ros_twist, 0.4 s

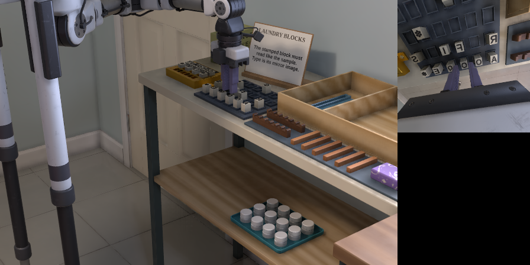R 627 -191 58, 0 -1 -100, -8 -100 1, 23. Base. Camera -502 -1459 690, 57 71 -41, 77 -63 -2

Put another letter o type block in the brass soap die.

twist: {linear: {x: -0.002, y: -0.003, z: -0.028}, angular: {x: 0.00, y: 0.00, z: 0.00}}
gripper: {position: 0.023}
cmd_vel: {linear: {x: 0.000, y: 0.000}, angular: {z: 0.000}}
